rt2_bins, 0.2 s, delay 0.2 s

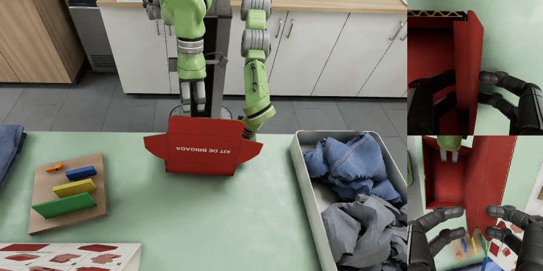R 662 -41 1106, 29 1 -96, 95 14 29, 30, tips 18 -23 130, 18 23 131, -18 23 131, -18 -23 131. L 624 101 813, 0 -22 -98, 1 98 -22, 6, tips 18 12 128, 18 -11 127, -18 -11 129, -18 11 128. Base. Camera 1146 -26 1590, -62 3 -78, 1 100 3

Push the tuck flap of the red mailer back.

0 128 128 128 128 128 128 195 128 128 128 128 128 128 128 128 128 128 128 128 128 128 128 128 128 128 255 128 128 128 128 128 128 128 128 128 128 128 128 128 128 128
